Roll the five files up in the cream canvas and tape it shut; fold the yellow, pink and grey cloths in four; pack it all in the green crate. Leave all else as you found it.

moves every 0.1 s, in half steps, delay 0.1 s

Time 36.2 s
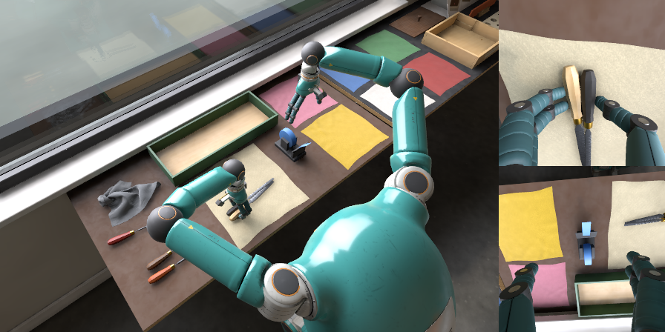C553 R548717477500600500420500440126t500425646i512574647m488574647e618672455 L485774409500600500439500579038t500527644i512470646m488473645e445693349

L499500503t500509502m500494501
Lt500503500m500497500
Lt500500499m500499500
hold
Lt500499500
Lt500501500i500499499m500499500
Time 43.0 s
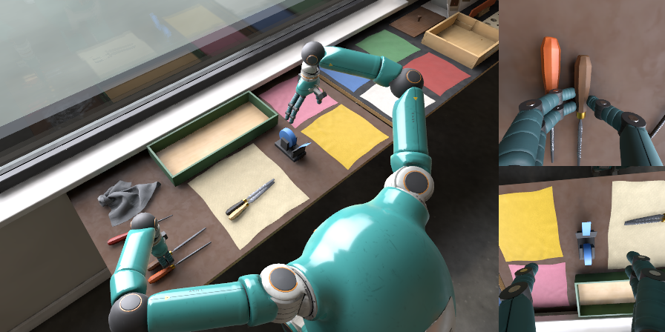C553 R548717477500600500420500440126t500425646i512574647m488574647e618672455 L422775362500600500436500577013t500515644i512484645m488485646e436688294

L501472502
L503464503
L508460506
L517458513
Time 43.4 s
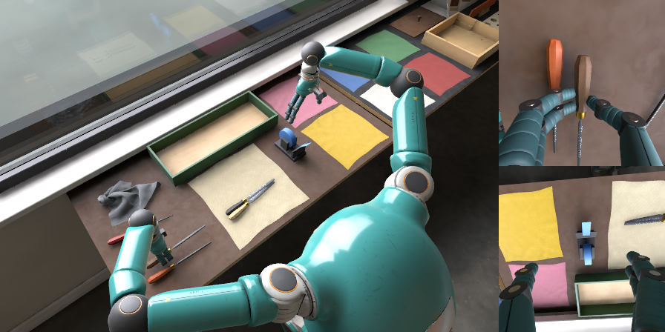C553 R548717477500600500420500440126t500425646i512574647m488574647e618672455 L422769362500600500436500577013t500515644i512484646m488485646e437687292

L539454531
L561456548e497484530
L573464557e495484550
L578476559497500499500
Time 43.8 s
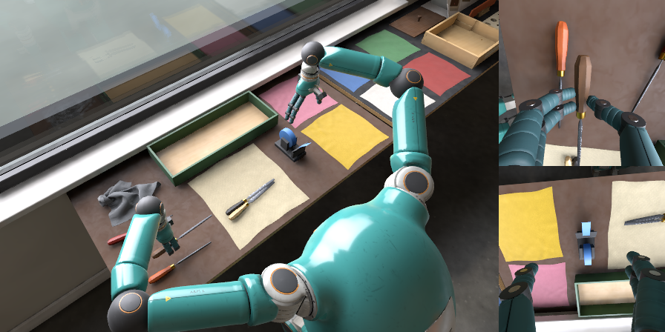C553 R547717477500600500420500440126t500425646i512574647m488574647e618672455 L430759369500600500436499577013t500515644i512484646m488485646e437684295

L578490559
L576498560
L578500561500498500500
L581502562e505496580
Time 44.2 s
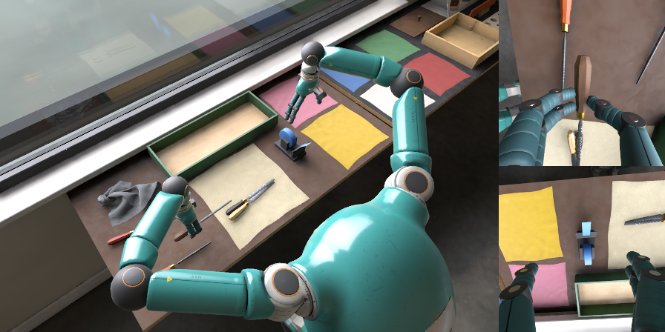C553 R548717477500600500420500440126t500425646i512574647m488574647e618672455 L448756382500600499436500577013t500515644i512484646m488485646e436683309

L583504562501498497500
L581504562501498497500
L576506560500498500500
L570506555500498500500
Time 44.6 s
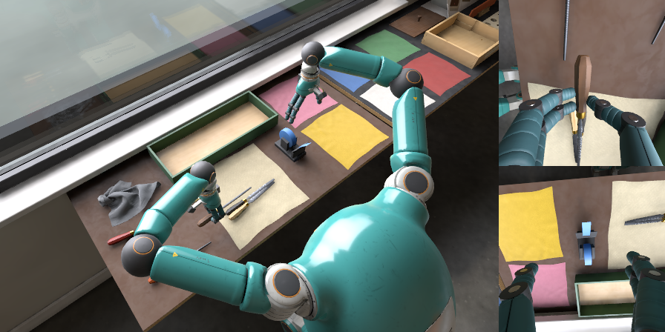C553 R548717477500600500420500440126t500425646i512574647m488574647e618672455 L466757395500600500435500576013t500515644i512484646m488485646e438683327

L562506549
L553506542502498499500e523502558
L543512535e522498548
L534518527500498500500e517506539
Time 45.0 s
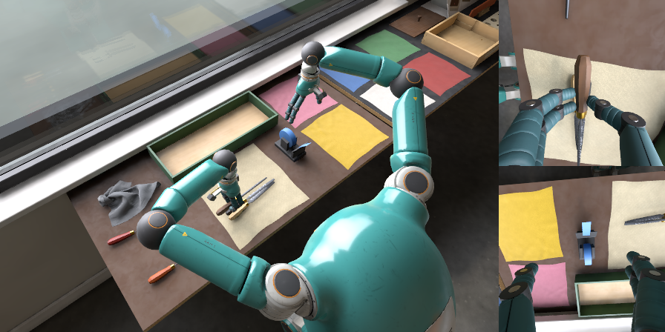C553 R548717477500600500420500440126t500425646i512574647m488574647e617672455 L480758406500600500433500575013t500515644i512484646m488485646e443684343

L525524519
L519528515
L512526511
L508520506
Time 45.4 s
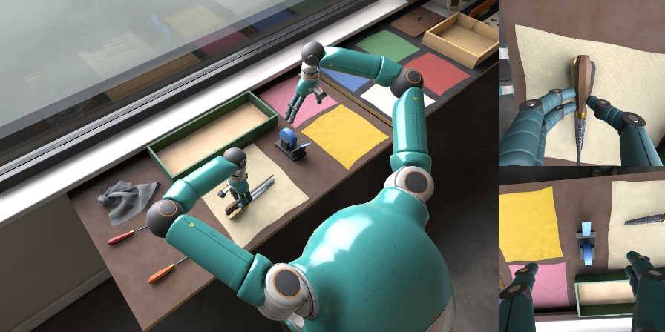C553 R548717477500600500420500440126t500425646i512574647m488574647e618672455 L487763411500600500433500574013t500515644i512484646m488485646e446687350

L503510501
hold
L500500500
hold
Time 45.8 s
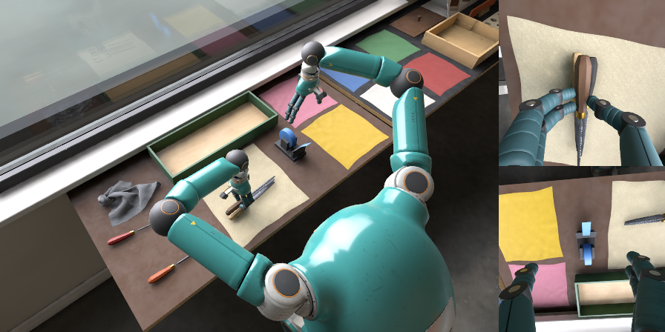C553 R548717477500600500420500440126t500425646i512574647m488574647e618672455 L488766412500600500433500574013t500515644i512484646m488485646e447688352

L500500500
hold
L500502500
L498506501
L498506501
L499506503
L501506502
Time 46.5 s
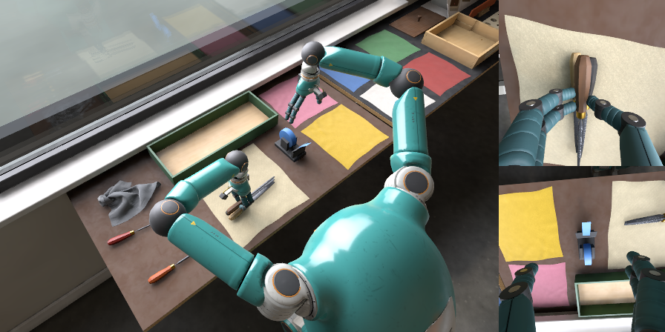C553 R548717477500600500420500440126t500425646i512574647m488574647e618672455 L487767412500600500433500574013t500515644i512484646m488485646e447689352

L500506500
L500504500
hold
hold
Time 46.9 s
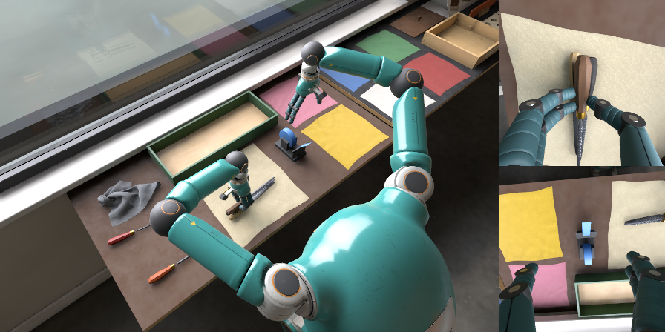C553 R548717477500600500420500440126t500425646i512574647m488574647e618672455 L487769412500600500433500574013t500515644i512484646m488485646e447690352

hold
L500500500
L500502500
hold
L500504500
hold
L500502500
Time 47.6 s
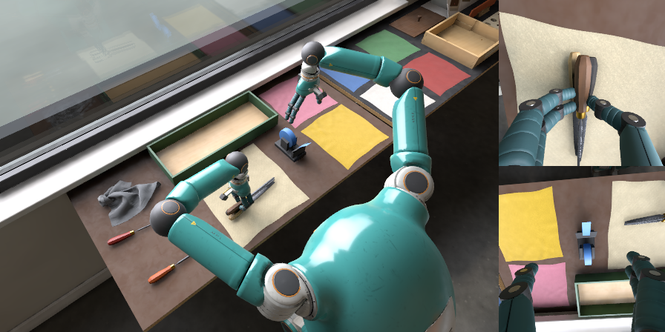C553 R548717477500600500420500440126t500425646i512574647m488574647e618672455 L487769412500600500433500574013t500515644i512484646m488485646e447690352

L500502500
L500504500
hold
hold
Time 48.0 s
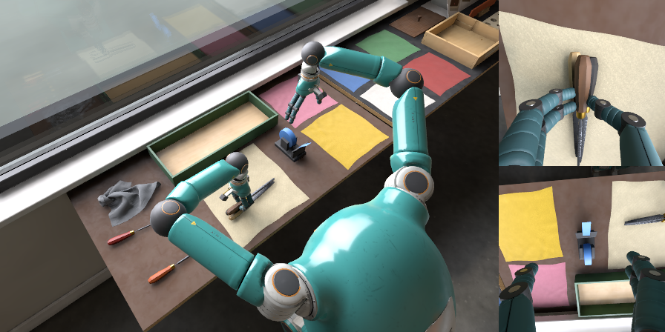C553 R548717477500600500420500440126t500425646i512574647m488574647e618672455 L487770412500600500433500574013t500515644i512484645m488485646e447691352

hold
hold
hold
hold
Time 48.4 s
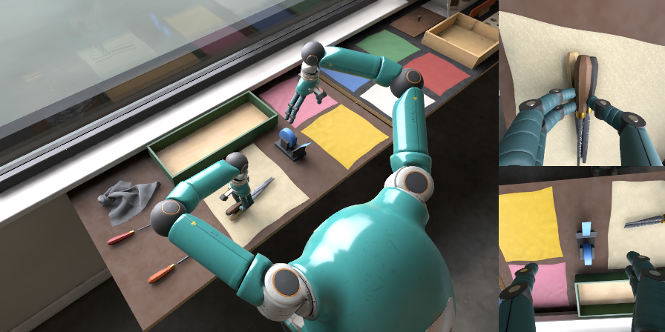C553 R548717477500600500420500440126t500425646i512574647m488574647e618672455 L487770412500600500433500574013t500515644i512484645m488485646e447691352

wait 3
Lt500483492
Lt500484493i500515494m500515494
Lt500487494i500512495m500512495
Lt500489496i500510497m500510497
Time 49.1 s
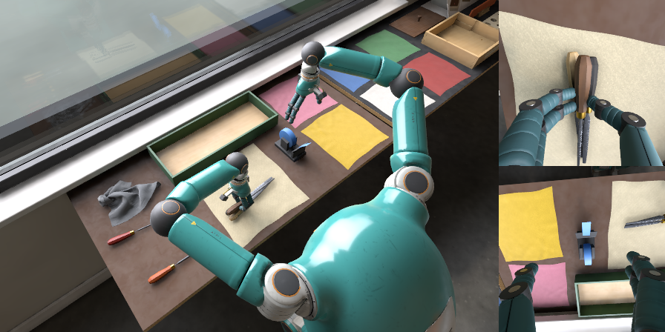C553 R548717477500600500420500440126t500425646i512574647m488574647e618672455 L487770412500600500433500574013t500515644i512484645m488485646e447691352

Lt500495498i500505498m500505498
Lt500500499i500499500m500499500
Lt500501500i500498500m500498500
Lt500499500i500500499m500500499
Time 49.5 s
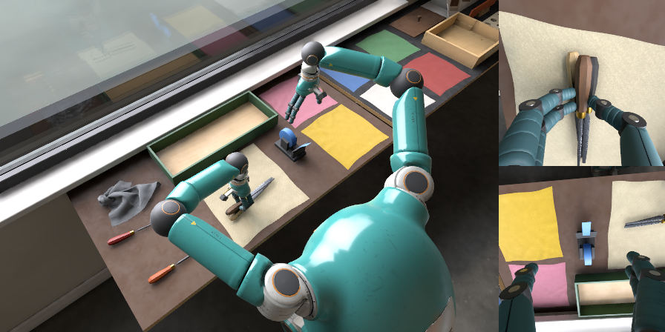C553 R548717477500600500420500440126t500425646i512574647m488574647e618672455 L487770412500600500433500574016t500517644i512483646m488484646e447691352

Lt500501500i500499500m500499500
Lt500502500i500498500m500498500
L500498500i500497500m500497500
Li500499500m500498500
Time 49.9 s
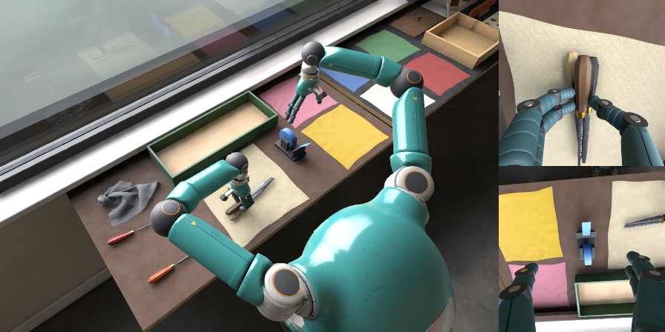C553 R548717477500600500420500440126t500425646i512574647m488574647e618672455 L487770412500600500433500574019t500518645i512482645m488483646e447691352

hold
Lt500501499i500499500m500499500
Lt500503500i500497500m500496500
Lt500504501i500497501
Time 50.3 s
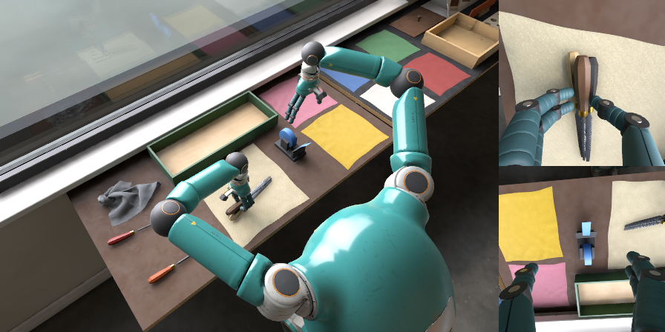C553 R548717477500600500420500440126t500425646i512574647m488574647e618672455 L487770412500600500433500574022t500520644i512480645m488481646e447690352

Lt500504501i500497501m500496501
hold
hold
L500490500t500502500i500498500m500499500
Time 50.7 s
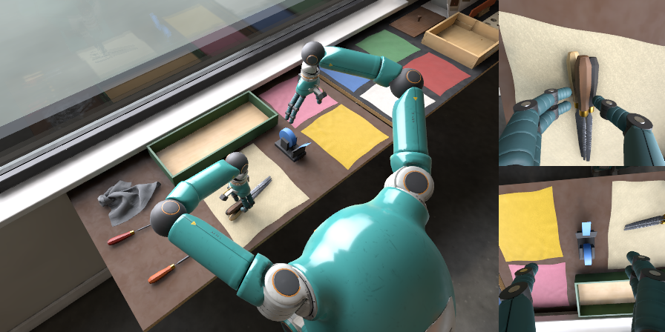C553 R548717477500600500420500440126t500425646i512574647m488574647e618672455 L487770412500600500433500574030t500524645i512477646m488476647e447690352

L500478500t500504500i500496500m500497500
L497468499i500497500
L494464496
L482464483
